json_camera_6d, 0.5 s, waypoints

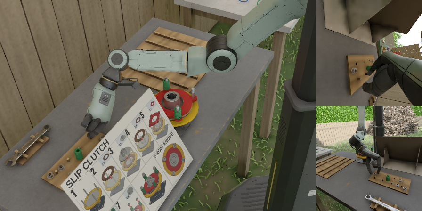R -235 81 1515, -52 62 59, 0 69 -72, 16, tips 19 32 149, 20 81 150, 8 52 90, -13 49 80. Base. Camera 1149, -6 -72 -69
{"arm": {"position": [-0.235, 0.081, 1.515], "rotation": [0.853, 0.378, 0.359, -0.002, 0.690, -0.723], "gripper": 0.016, "thumb": [0.019, 0.032, 0.149], "index": [0.020, 0.081, 0.150], "middle": [0.008, 0.052, 0.090], "ring": [-0.013, 0.049, 0.080]}, "base": [0.000, 0.000, 0.000]}

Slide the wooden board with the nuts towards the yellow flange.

{"arm": {"position": [-0.238, 0.107, 1.538], "rotation": [0.853, 0.378, 0.359, -0.001, 0.691, -0.723], "gripper": 0.016, "thumb": [0.019, 0.034, 0.149], "index": [0.020, 0.080, 0.150], "middle": [0.008, 0.052, 0.090], "ring": [-0.013, 0.049, 0.080]}, "base": [0.000, 0.000, 0.000]}
